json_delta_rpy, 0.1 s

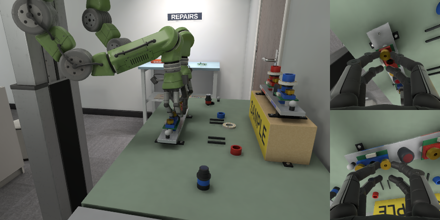R 456 -57 88, 12 -3 -99, 20 98 0, 21, tips 18 -17 147, 18 20 147, -18 16 146, -18 -14 146. L 433 102 87, -5 -10 -99, 92 -40 0, 19, tips 19 17 147, 18 -17 147, -18 -10 144, -18 10 144. Base. Camera 589 -826 366, -22 92 -33, 97 22 -2

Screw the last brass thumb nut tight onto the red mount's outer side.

{"right": {"position": {"x": -1.8, "y": -3.0, "z": 0.0}, "rotation": {"roll": 0.0, "pitch": 0.0, "yaw": -11.9}, "grip": 0.04, "thumb": {"thumb_x": -0.1, "thumb_y": 1.0, "thumb_z": -0.2}, "index": {"index_x": 0.0, "index_y": -2.0, "index_z": 0.2}, "middle": {"middle_x": 0.0, "middle_y": -1.3, "middle_z": 0.1}, "ring": {"ring_x": 0.0, "ring_y": 1.5, "ring_z": -0.2}}, "left": {"position": {"x": -2.2, "y": 2.1, "z": -0.3}, "rotation": {"roll": 0.3, "pitch": 0.0, "yaw": -11.8}, "grip": 0.03, "index": {"index_x": 0.0, "index_y": -2.8, "index_z": 0.0}, "middle": {"middle_x": 0.0, "middle_y": -1.7, "middle_z": 0.8}, "ring": {"ring_x": 0.0, "ring_y": 2.5, "ring_z": -0.2}}}
